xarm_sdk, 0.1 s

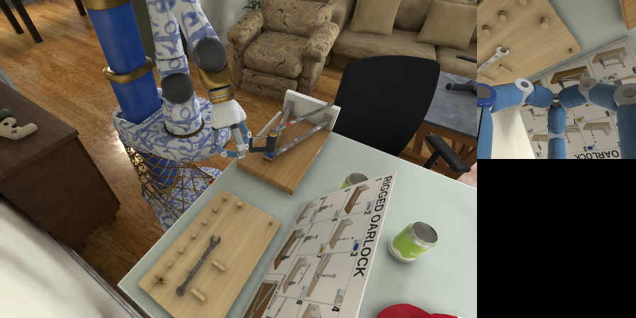R 402 -176 946, 43 -24 -87, 86 40 32, 8, tips 0 -12 131, 10 5 131, -11 6 131. Base. Camera 605 -555 1407, -32 60 -74, 87 49 2
arm.set_servo_cartesian([402.3, -175.6, 946.4, 159.8, 22.3, 106.9])
arm.set_gripper_position(48)
arm.move_thumb(0.0, -12.4, 130.9)
arm.move_index(10.0, 5.3, 131.0)
arm.move_middle(-10.6, 6.5, 130.7)
base.move(0.0, 0.0, 0.0)

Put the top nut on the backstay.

arm.set_servo_cartesian([410.3, -132.1, 953.3, 165.1, 15.3, 113.8])
arm.set_gripper_position(0)
arm.move_thumb(0.0, -5.9, 126.5)
arm.move_index(-1.7, -1.0, 122.5)
arm.move_middle(-0.8, 0.8, 123.4)
base.move(0.2, -0.1, 0.0)
